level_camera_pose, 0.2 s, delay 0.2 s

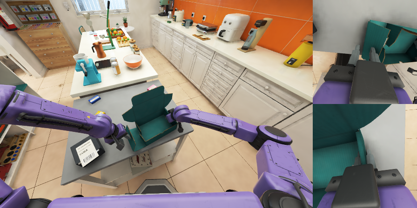R 84 612 412, -24 85 46, 87 -3 49, 14. L -172 562 234, 23 96 14, 83 -27 49, 32. Base. Head -2 49. Camera 1497, 0 75 66, 100 0 0
R521653353476585546587497549014 L457640309523596514583473549032 B500500500 E500500

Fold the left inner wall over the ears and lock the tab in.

R521655353478585548588496548009 L469632316503600502586496551050
